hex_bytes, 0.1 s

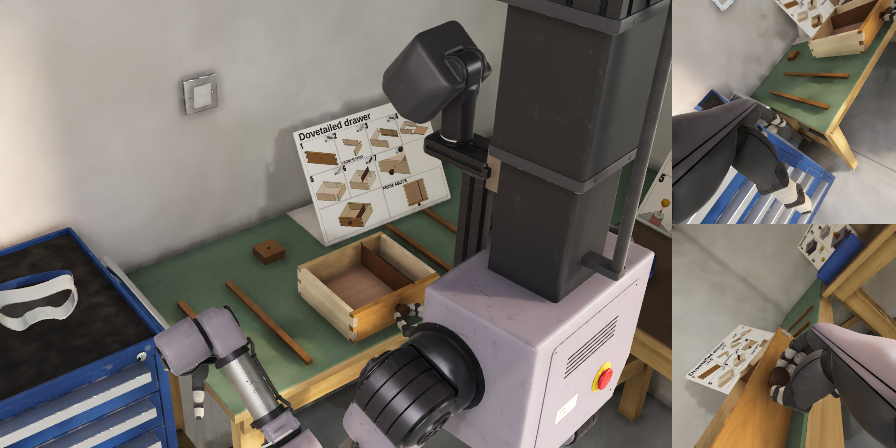R 163 1235 1510, -59 -1 80, 80 1 59, 23, tips 15 28 124, 22 67 125, 5 65 125, -12 42 56, -28 40 51. L -244 1122 1153, 0 100 0, 17 0 -99, 96, tips 15 12 123, 26 -106 124, 5 -106 126, -16 -107 122, -39 -99 105. Base. Camera 1281, 0 55 83, 100 -1 0

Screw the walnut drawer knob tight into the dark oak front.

8047FC8017FE7F9A99E85800800800800800800800800800800800800800800800800800800800800800000800800800800800800800800800800800800800800800800800800
